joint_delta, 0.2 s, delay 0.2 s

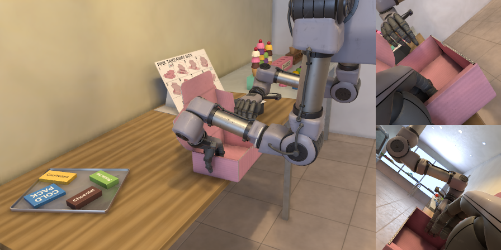R joints -4 17 106 91 -92 -78, 343 -125 892, -4 59 -81, -5 80 59, 35, tips 15 22 124, 23 71 126, 5 71 125, -13 72 122, -33 72 109. L joints -1 -6 106 38 -103 -83, 366 118 824, 2 -10 -99, 3 99 -10, 31, tips 15 -24 124, 23 -72 125, 5 -69 125, -13 -71 122, -34 -74 109. Torso joints 518. Base. Camera -138 1013 1387, 52 -77 -37, -84 -53 -6

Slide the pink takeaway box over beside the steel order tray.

R503493426547504431499t500500500i500500500m500500500r500500500l500501501 L511516500552491501488t501490498i500508499m500505499r500505500l502507500 B500500500
